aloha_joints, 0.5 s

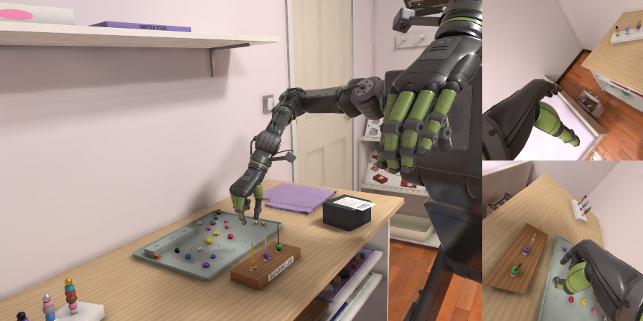R joints 41 88 -63 124 51 -41 41, 400 -349 115, 0 0 -100, 98 18 0, 17, tips 15 24 125, 15 70 125, 6 43 73, -10 40 63, -21 39 58. L joints 81 42 -41 105 60 -110 43, 509 228 403, 0 0 -100, -100 0 0, 96, tips 15 12 123, 21 -106 124, 4 -106 125, -13 -107 122, -28 -104 102. Torso joints 442. Base. Camera 934 502 511, -51 -83 -22, -84 53 -7
[1.413, 0.726, -0.712, 1.825, 1.051, -1.920, 0.749, 1.00, 0.015, 0.012, 0.123, 0.021, -0.106, 0.124, 0.004, -0.106, 0.125, -0.013, -0.107, 0.122, -0.028, -0.104, 0.102, 0.713, 1.534, -1.103, 2.158, 0.889, -0.723, 0.724, 0.18, 0.015, 0.024, 0.125, 0.015, 0.070, 0.125, 0.006, 0.043, 0.073, -0.010, 0.040, 0.063, -0.021, 0.039, 0.058, 0.442, 0.000, 0.000, 0.000]

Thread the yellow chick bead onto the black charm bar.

[1.412, 0.727, -0.711, 1.827, 1.051, -1.920, 0.749, 1.00, 0.015, 0.012, 0.123, 0.021, -0.106, 0.124, 0.004, -0.106, 0.125, -0.013, -0.107, 0.122, -0.028, -0.104, 0.102, 0.790, 1.437, -1.195, 1.777, 0.907, -0.674, 0.788, 0.18, 0.015, 0.024, 0.124, 0.015, 0.069, 0.125, 0.006, 0.044, 0.074, -0.010, 0.040, 0.066, -0.021, 0.039, 0.059, 0.442, 0.000, 0.000, 0.000]
